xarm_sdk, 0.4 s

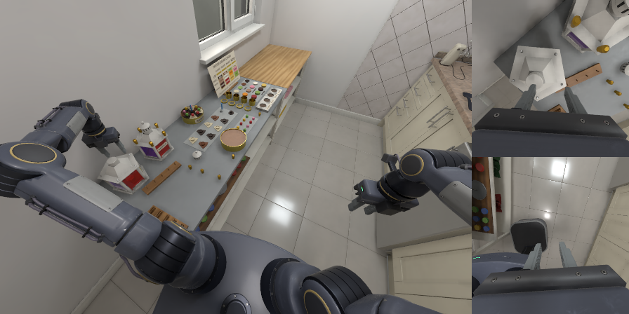R 301 -308 314, 0 0 -100, 0 -100 0, 35. L 361 664 233, -1 1 -100, 58 -82 -1, 58. Base. Head 14 52. Camera 44 19 788, 60 15 -79, 24 -97 0
right.set_servo_cartesian([301.0, -308.3, 314.0, 179.9, 0.0, 0.1])
right.set_gripper_position(273)
left.set_servo_cartesian([361.1, 664.3, 233.0, -179.3, 0.1, 35.3])
left.set_gripper_position(446)
base.move(0.0, 0.0, 0.0)
head.move(13.8, 51.9)

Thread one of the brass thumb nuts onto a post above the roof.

right.set_servo_cartesian([301.3, -308.5, 313.8, 179.9, 0.1, 0.1])
left.set_servo_cartesian([427.3, 557.8, 228.9, -179.3, 0.2, 35.3])
base.move(0.0, 0.1, 0.0)
